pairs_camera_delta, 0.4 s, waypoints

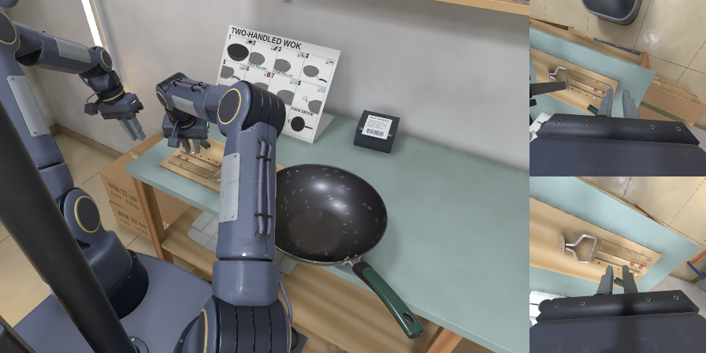R -202 -79 1042, 1 52 85, -100 -2 2, 16. L -362 -116 1052, 28 74 61, -90 -2 43, 17. Base. Camera 746, 0 -74 -67

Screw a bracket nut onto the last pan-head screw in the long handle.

R: position x=-34 y=+20 z=+46 rotation rx=-0.6 ry=-0.4 rz=-0.3 | L: position x=-98 y=-20 z=+44 rotation rx=+17.3 ry=+1.7 rz=+6.5 | base forward=+0 left=+0 turn_left=+0.0
